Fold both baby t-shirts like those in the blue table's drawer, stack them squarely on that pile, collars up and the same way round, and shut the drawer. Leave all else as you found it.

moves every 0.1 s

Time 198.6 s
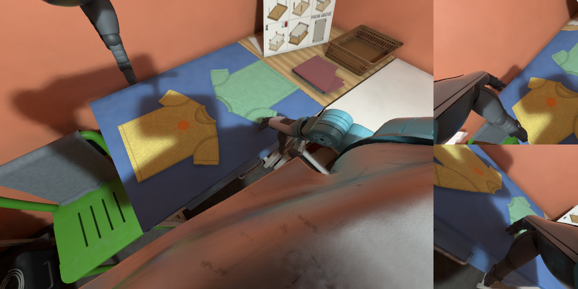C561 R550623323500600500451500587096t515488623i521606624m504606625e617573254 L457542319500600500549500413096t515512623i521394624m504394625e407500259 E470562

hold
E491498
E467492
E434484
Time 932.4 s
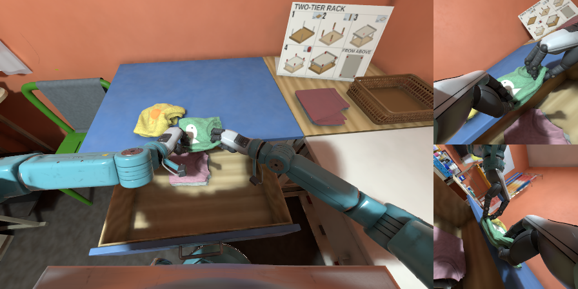C554 R500613334450574545432434532006t516540621i520559623m504563624e597593260 L473610327523594527495528404001t516459623i521444625m504443625e388565277 E500555

R499499500t501508497
Rt501509497i500491497m500496499
R500499500t501511496i499490497m501495499
hold
Rt502519492i499484494m500492498
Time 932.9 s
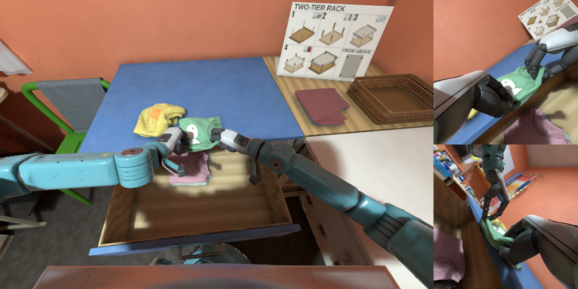C554 R500613334450574545432434532002t516542621i520559624m504560624e597593260 L473610327523594527495528404001t516459623i521444625m504443625e388565277 E500555

Rt503521490i499482493m500491497
Rt503522490m500491497
Rt503523489i500480492m501491497
hold
Rt503524488i500479491m500490496
Ri498479491m500489496
Rt502525488
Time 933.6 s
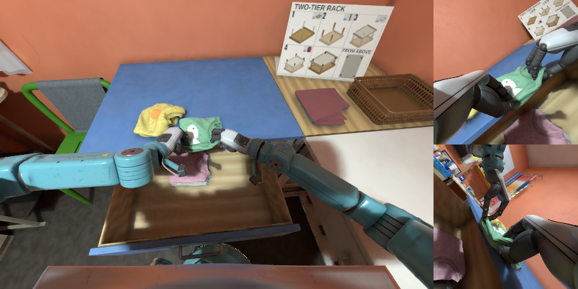C554 R500613334450574545432434532002t516542622i521558625m504558625e597593260 L473610327523594527495528404001t516459623i521444625m504443625e388565277 E500555

Ri499478490
Rt503526487m501489495
hold
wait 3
L500503500
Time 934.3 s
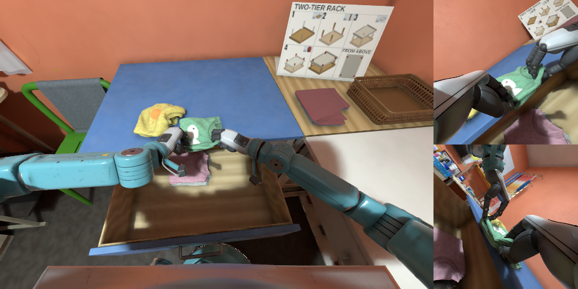C554 R500613334450574545432434532002t515542622i518558625m505558625e597593260 L473610327523594527495528404001t516459623i521444625m504443625e388565277 E500555

L500505500
Lt500493497i499507497m500501499
Lt499502500i500500499m500498500
Lt499508501i500495500m500495501
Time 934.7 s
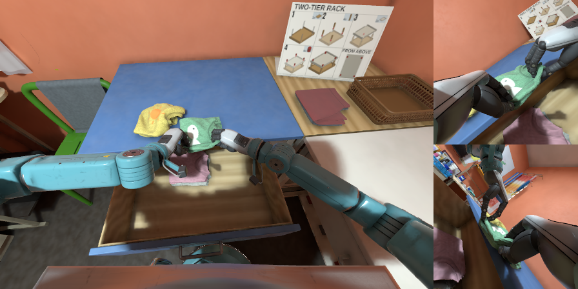C554 R500613334450574545432434532002t515542622i518558625m505558625e597593260 L473611327523594527495528404002t516460623i521443625m504442624e389566277 E500555

Lt499509501i500494500
Li500495501
Lt500504500m500498500
Lt500505500i500496500m500496500
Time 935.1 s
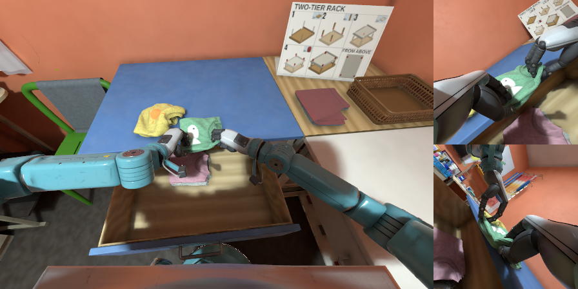C554 R500613334450574545432434532002t515542622i518558625m505558625e597593260 L473611327523594527495528404016t515469624i521437626m504438625e389566277 E500555

hold
hold
L500500499t500502500i500498500m500497500
Lt500504500i500496500m500496500
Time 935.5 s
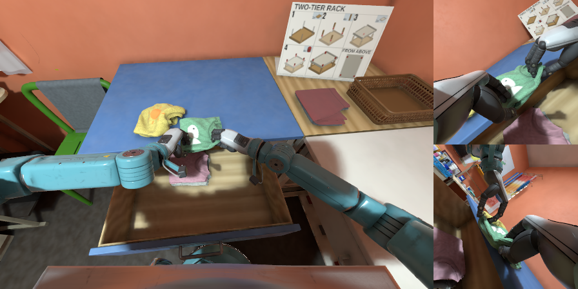C554 R500613334450574545432434532002t515542622i518558625m505558625e597593260 L473611327523594527495528404023t515473624i521434625m504434625e389566277 E500555

hold
hold
L500499500t500502500i500498500m500498500
L500497497
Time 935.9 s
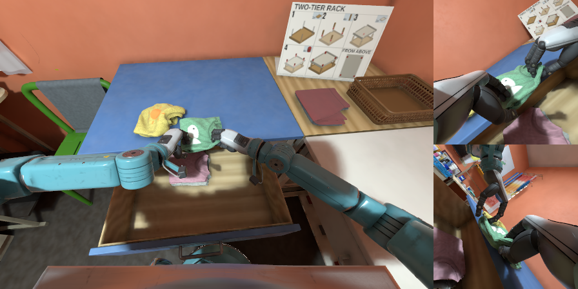C554 R500613334450574545432434532002t515542622i518558625m505558625e597593260 L473611327523594527495528404030t515476624i521430625m504431625e389566277 E500555

L499494494
L499493491
L500493493500501501500t501503500i500497500m500497500
L501489499498506502500e495486503
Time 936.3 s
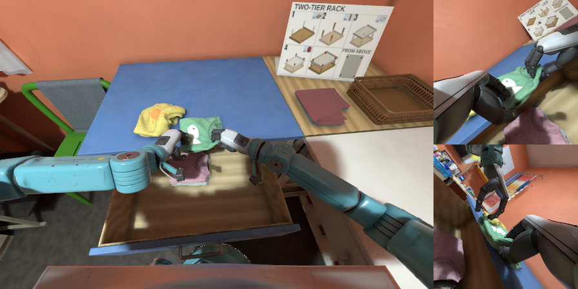C554 R500613334450574545432434532002t515542622i518558625m505558625e597593260 L473608324523594527495528404033t515477624i521429625m504429625e388565277 E500555

L500484505496512503500e492475505
L500480508496515504500m500499500
L500480508495516505500
L500480509495516505500
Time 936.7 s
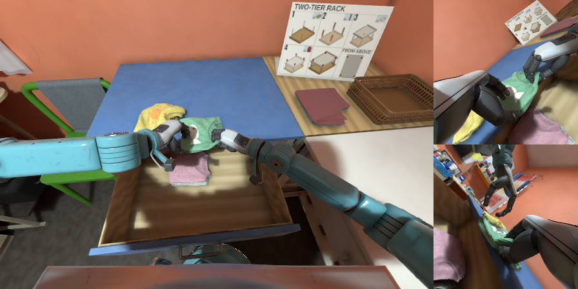C554 R500613334450574545432434532002t515542622i518558625m505558625e597593260 L473601326521596517475522406038t515479624i521427625m504427625e385555278 E500555

L501481510495515504500t500503500i500497500m500497500
R500499500 L505487512496515504500t500507500i500494500m500494500
L510493515497516505500
R500498500 L512497517498516505500
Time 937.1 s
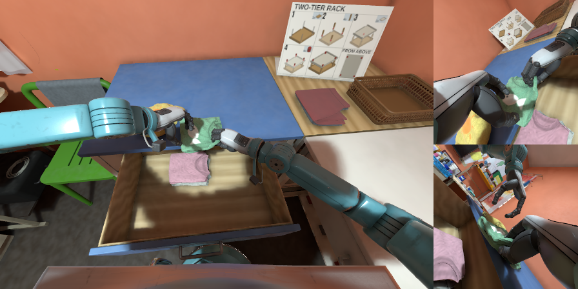C554 R500612334450574545432434532001t515542622i518558625m505558625e597593260 L475596330517598507453514413048t515485624i521422625m504422625e385547282 E500555

Rt504526487 L512497518498516505500
R500498500 L512497518498516505500e516484517
R500498500 L513496518498516505500
R501498500 L513497518498516505500
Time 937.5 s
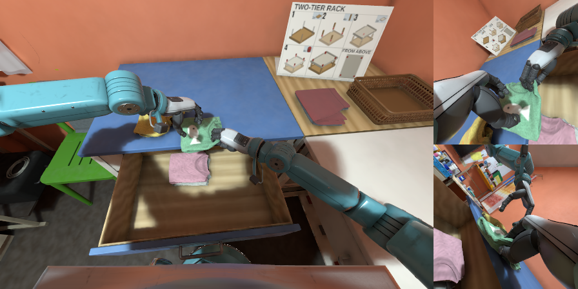C554 R500612334450574545432434532001t515542622i517558625m505558625e596593260 L480595338511599501434508426050t515486624i521421625m504421625e392541289 E500555

R500498500 L512498517498516505500
R500498500 L512497517498516505500
R500497500 L513497517498516505500t500502500i500497500m500497500
R500496500 L516501518499516505500t500504500i500495500m500495500
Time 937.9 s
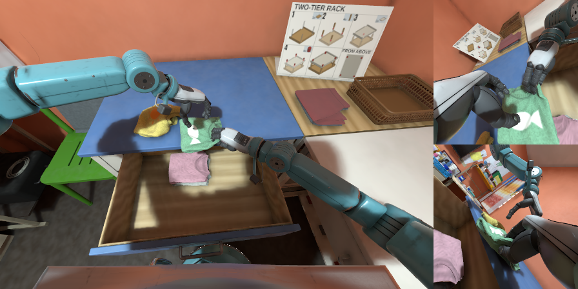C554 R500611334450574545432434532001t515542622i517558625m505558625e597593260 L485593345503600496418500443051t515487624i521420625m504420625e402538296 E500555

R500495501 L520507518500516506500i500496500m500496500
R500495501 L522509517500516507500
R500494501 L522509517500516507500
R500494501 L521509517500516507500
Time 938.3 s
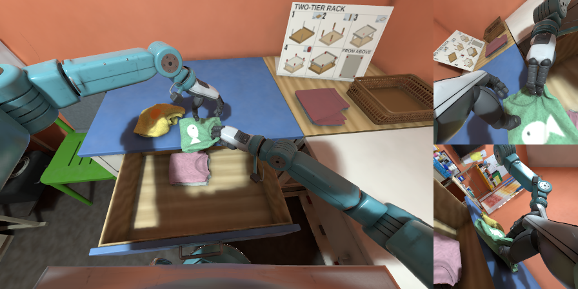C554 R500609334450574545432434532001t515542622i517558625m505558625e596593260 L493596352493600495407492463058t515490624i521416625m504416625e418540303 E500555

R500495501 L520509516500515506500
L513505510500510504500
R500498500 L505502504
hold
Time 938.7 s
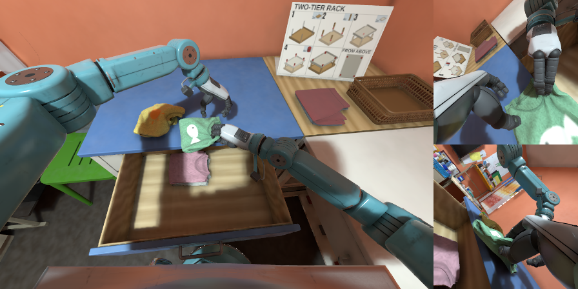C554 R500607334450574545432434532001t515542622i517558625m505558625e596593261 L498599356486599496404486477059t515490624i521416625m504416625e430542305 E500555

hold
hold
R500498500 L502503497499503504500t500505500i500495500m500495500
R500496500 L504506494497506507500t500506500i500494500m500494500
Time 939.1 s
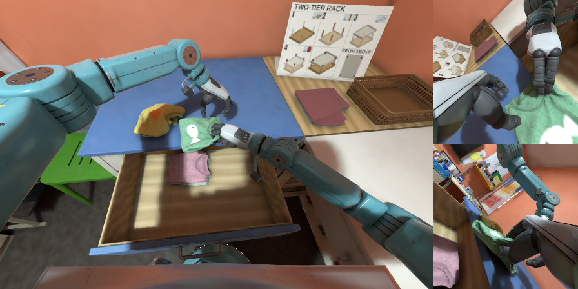C554 R500607334450574545432434532001t515542622i517558625m505558625e596593261 L498599356485599496404484478061t515491624i521415625m504415625e432542305 E500555

R501494501 L506508493495507509500
R500494501 L506508492495507509500t500503500
R500494501 L506508492495507509500
R500495500 L505508493496507509500
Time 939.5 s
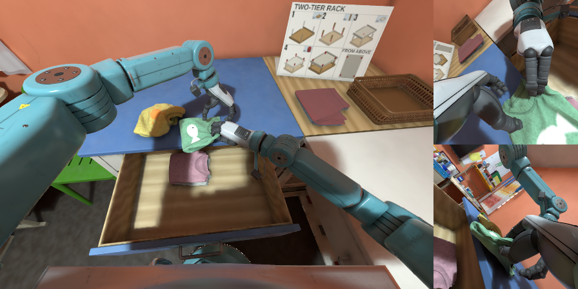C554 R500605335450574545432434532001t515542622i517558625m505558625e596593261 L500602352472596492405471490070t515496624i521411625m504410625e442542306 E500555

L504508494498505507500
R500499500 L501509496499502505500
L499509497500500504500
L500509497500500503500
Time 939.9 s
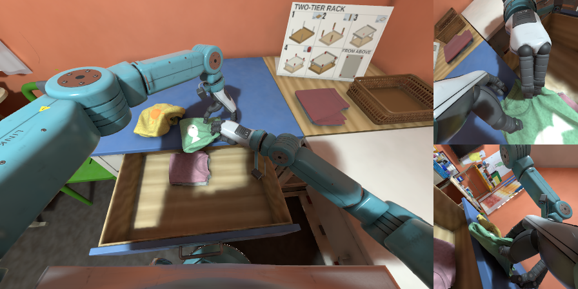C554 R500604335450574545432434532001t515542622i517558625m505558625e596593261 L500606350463593491407463495071t515496624i521411625m504410625e448543305 E500555

L500509497500500503500
L500508498500500503500
L500505498
hold
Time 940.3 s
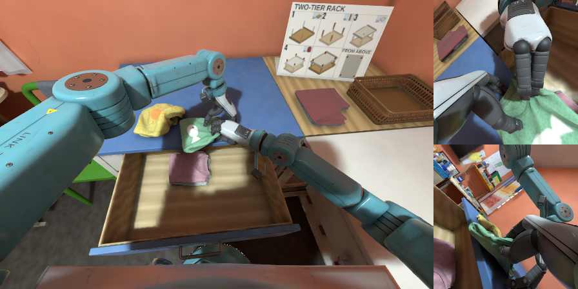C554 R500604335450574545432434532001t515542622i517558625m505558625e596593261 L500609349460591491409459495071t515496624i521411625m504410625e449544305 E500555

hold
hold
L497500499
L494500498
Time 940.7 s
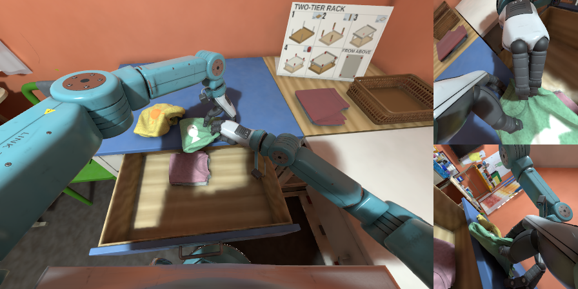C554 R500604335450574545432434532001t515542622i517558625m505558625e596593261 L500609349460591491409459495071t515496624i521411625m504410625e448544305 E500555

L492500498
L492500498t500498500i500501500
L491501498m500502500
L490501499
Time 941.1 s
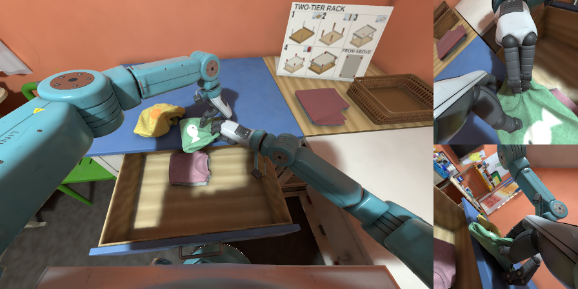C554 R500604335450574545432434532001t515542622i517558625m505558625e596593261 L497609348460591491409460495069t515495624i521411625m504411625e444544305 E500555

L490501499i500501500
L490500500t500496500i500504500m500503500
L493500503t500495500i500503500m500501500
L496500505499500501500t500488500i500507500m500504500
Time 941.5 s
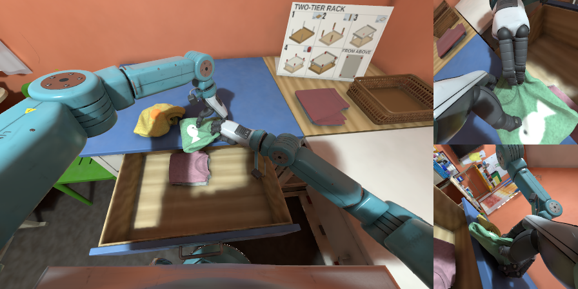C554 R500604335450574545432434532001t515542622i517558625m505558625e596593261 L493609349460591491409460494063t515492624i521414625m504413625e440544305 E500555

L499501506t500485499i500509500m500505499
L500500507t500490500
L499500507500500501500i500505500m500505500
L499500507m500505500
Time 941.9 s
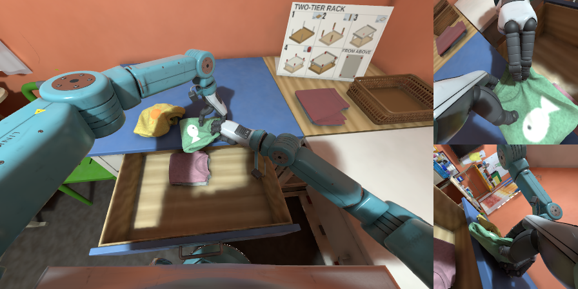C554 R500604335450574545432434532001t515542622i517558625m505558625e596593261 L492609352459591490409458495043t515479624i521423625m504420625e444545305 E500555

L499501507i500502500
L499500506m500503500
L499500504
Lt500501500i500501500
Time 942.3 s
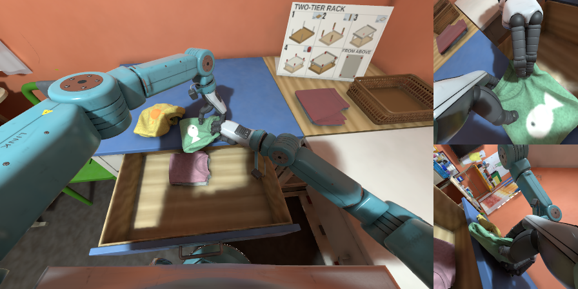C554 R500604335450574545432434532001t515542622i517558625m505558625e596593261 L492609354459591490409458495040t515479624i521424625m504423625e447545305 E500555

Lm500501500
hold
hold
L501499501500500502500
L502499501t500501500
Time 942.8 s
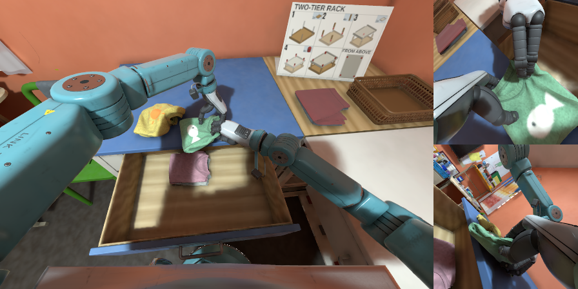C554 R500604335450574545432434532001t515542622i517558625m505558625e596593261 L492609354457590490410457495040t515480624i521425625m504424625e448545305 E500555

L503499501500500503500t500502500i500499500
L503499501t500498500i500502500m500502500
L503498501500500503500t500496500i500504500m500504500
L503498501
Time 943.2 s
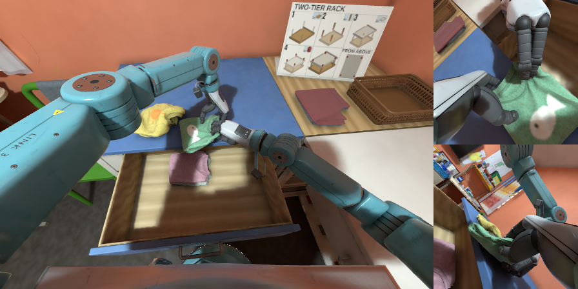C554 R500604335450574545432434532001t515542622i517558625m505558625e596593261 L493609354454588490412454495036t515478624i521428625m504427625e452544304 E500555

L504498501500500503500t499500500i500501500m500499500
L504498500t500490498i500506499m500502500
L504498500500500502500t500499500i500502500m500501500
L504498500t500497500i500504500m500504500
